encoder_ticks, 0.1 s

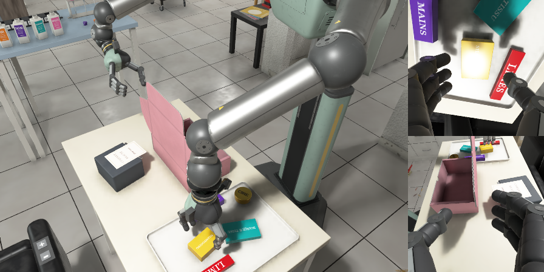R joints 81 13 -113 27 -57 76 105, 653 -78 218, -23 83 -51, 96 26 -1, 56, tips 0 -44 145, 23 30 147, 0 30 147, -23 30 147. L joints 86 47 -120 65 -58 10 45, 581 456 79, 1 1 -100, -41 91 0, 74, tips 0 49 145, 23 -43 147, 0 -43 147, -23 -43 147. Torso joints 846. Base. Camera 735 884 805, -26 -71 -66, -94 34 0
2968,2200,768,2360,1404,2916,3241,56,0,-44,145,23,30,147,0,30,147,-23,30,147,3030,2586,681,2786,1385,2166,2565,74,0,49,145,23,-43,147,0,-43,147,-23,-43,147,846,0,0,2048

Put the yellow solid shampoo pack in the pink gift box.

2965,2201,773,2356,1406,2916,3242,36,0,-33,145,23,19,147,0,19,147,-23,19,147,3029,2585,681,2785,1385,2166,2565,71,0,46,145,23,-42,147,0,-42,147,-23,-42,147,846,0,0,2048
